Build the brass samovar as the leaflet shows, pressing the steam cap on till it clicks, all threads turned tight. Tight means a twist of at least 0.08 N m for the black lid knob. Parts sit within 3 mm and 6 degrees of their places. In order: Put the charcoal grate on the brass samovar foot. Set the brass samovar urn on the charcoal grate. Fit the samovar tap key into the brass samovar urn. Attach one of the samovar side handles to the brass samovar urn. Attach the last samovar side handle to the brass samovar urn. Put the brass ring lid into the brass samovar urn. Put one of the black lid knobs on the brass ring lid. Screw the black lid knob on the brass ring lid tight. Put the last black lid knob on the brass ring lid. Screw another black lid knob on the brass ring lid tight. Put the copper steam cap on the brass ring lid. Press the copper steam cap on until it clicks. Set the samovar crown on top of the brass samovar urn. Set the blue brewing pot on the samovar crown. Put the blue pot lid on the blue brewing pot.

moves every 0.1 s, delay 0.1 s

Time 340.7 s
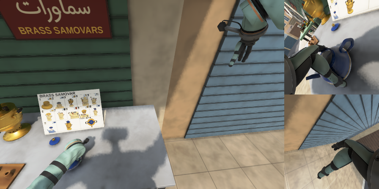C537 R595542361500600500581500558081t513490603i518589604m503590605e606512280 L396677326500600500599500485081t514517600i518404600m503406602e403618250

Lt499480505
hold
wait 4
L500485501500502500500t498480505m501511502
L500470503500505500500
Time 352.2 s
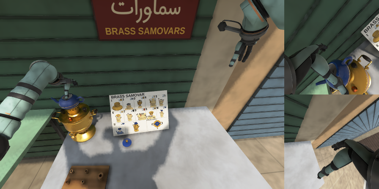C537 R596542361500600500581499558081t513490603i518589604m503590605e606512279 L405594378501600499511499401081t513531589i518390590m503389591e397574286

L545524502500502500500
L543526499500503500500
L541528497500503500500
L539530494501503500500
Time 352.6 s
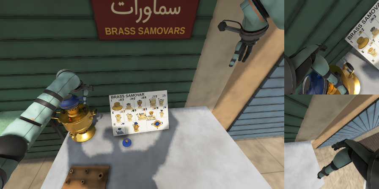C537 R596542361500600500581500558081t513490603i518589604m503590605e606512279 L423604379500600499507499400081t513531589i518390590m503389591e404580288

L538532491501503499500
L536533488500503499500
L535534486500504500500
L533535483500504500500
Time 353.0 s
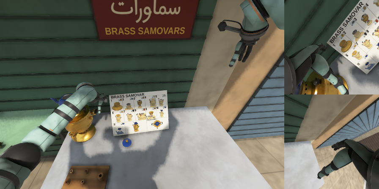C537 R596542361500600500581500558081t513490603i518589604m503590605e606512279 L442620376500600499502499400081t513531589i518390590m503389591e411589287

L530535481500503500500
L529536480501503500500
L528537480501503500500
L527537480500503499500
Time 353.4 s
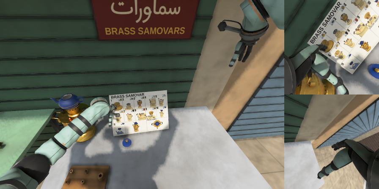C537 R596542361500600500581500558081t513490603i518589604m503590605e606512279 L456637368500600500497500400081t513531589i518390590m503389591e416599282

L527537480500503499500e512515491
L526539481500502500500
L523539482500502500500
L517537486500502500500
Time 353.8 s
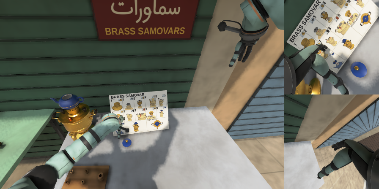C537 R595542361500600500581500558081t513490603i518589604m503590605e606512279 L468654360500600500493500400081t513531589i518390590m503389591e421607278

L511532491
L505518495500501500500
hold
L499499499
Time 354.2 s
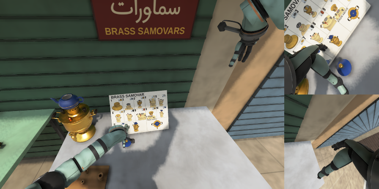C537 R595542361500600500581500558081t513490603i518589604m503590605e606512279 L474668356500600500491499400081t513531589i518390590m503389591e426611275

hold
hold
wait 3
L499497499
hold
